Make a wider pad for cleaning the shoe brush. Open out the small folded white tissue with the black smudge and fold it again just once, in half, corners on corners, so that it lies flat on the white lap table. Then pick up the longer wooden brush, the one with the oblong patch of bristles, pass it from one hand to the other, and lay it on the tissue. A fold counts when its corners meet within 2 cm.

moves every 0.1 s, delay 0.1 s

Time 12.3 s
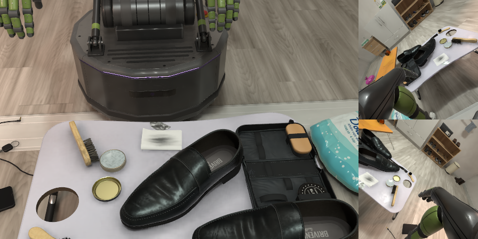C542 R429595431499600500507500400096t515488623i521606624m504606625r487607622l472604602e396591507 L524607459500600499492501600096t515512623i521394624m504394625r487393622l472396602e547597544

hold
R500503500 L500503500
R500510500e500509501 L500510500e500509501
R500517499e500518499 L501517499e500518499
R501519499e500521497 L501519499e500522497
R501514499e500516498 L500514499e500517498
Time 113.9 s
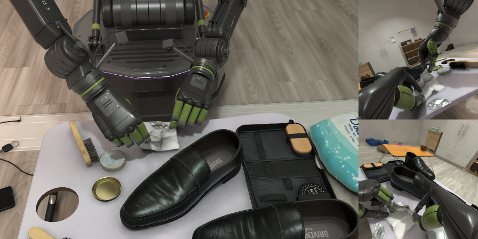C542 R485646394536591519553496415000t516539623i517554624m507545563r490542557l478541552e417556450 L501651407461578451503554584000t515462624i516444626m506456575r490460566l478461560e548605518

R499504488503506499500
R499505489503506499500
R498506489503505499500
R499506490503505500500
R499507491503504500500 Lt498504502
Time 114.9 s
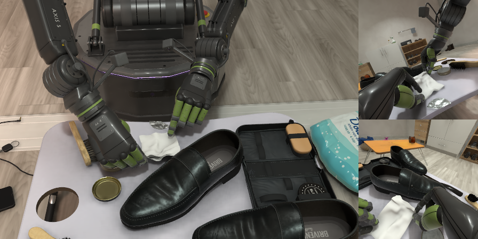C542 R485651386540589522541504409000t516539623i517554624m507545563r490542557l478541552e432565454 L501651407461578451503554584000t515462625i516444626m506456575r490460566l478461560e548605518

hold
hold
hold
Lt498505501
hold
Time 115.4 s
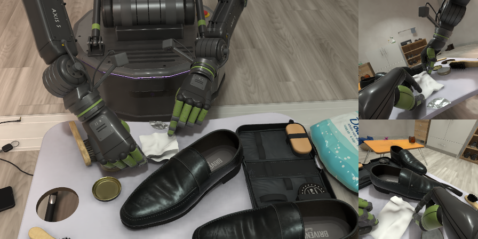C542 R484651386540589522541504409000t516539623i517554624m507545563r490542557l478541552e432565454 L501651407461578451503554584000t515462624i516444626m506456575r490460566l478461560e548605518

hold
Lt498505501
hold
hold
hold
hold
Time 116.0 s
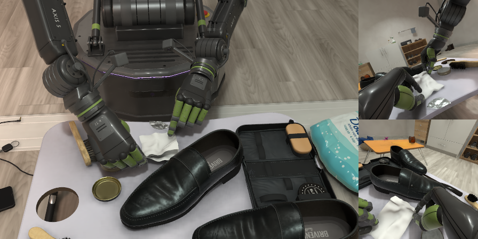C542 R484651386540589522541504409000t516539623i517554624m507545563r490542557l478541552e432565454 L501651407461578451503554584000t515463624i516444626m506456575r490460566l478461560e548605518

hold
hold
Lt498505501
hold
hold
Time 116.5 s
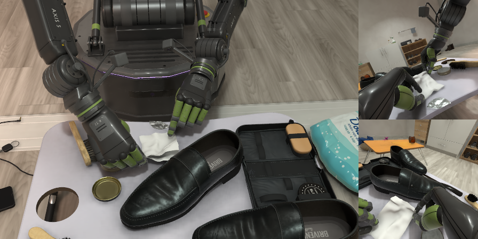C542 R484651386540589522541504409000t516539623i517554624m507545563r490542557l478541552e432565454 L501651407461578451503554584000t515463624i516444626m506456575r490460566l478461560e548605518

hold
hold
hold
hold
hold
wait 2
